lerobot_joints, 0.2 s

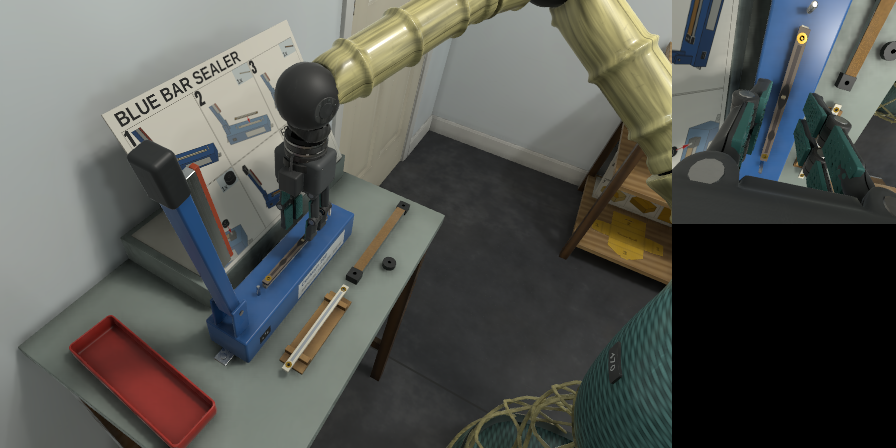R joints 125 25 61 100 -60 -74 -21, 722 -14 129, 0 1 -100, -99 12 0, 36. Torso joints 459. Camera 503 452 657, 23 -66 -72, -91 -40 8
{"j1.pos": 125.2, "j2.pos": 25.1, "j3.pos": 61.0, "j4.pos": 99.7, "j5.pos": -59.6, "j6.pos": -74.3, "j7.pos": -21.2, "grip.pos": 32, "t1.pos": 459.2}

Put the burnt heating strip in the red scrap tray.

{"j1.pos": 124.2, "j2.pos": 29.3, "j3.pos": 62.0, "j4.pos": 102.0, "j5.pos": -59.7, "j6.pos": -69.4, "j7.pos": -22.3, "grip.pos": 32, "t1.pos": 459.1}
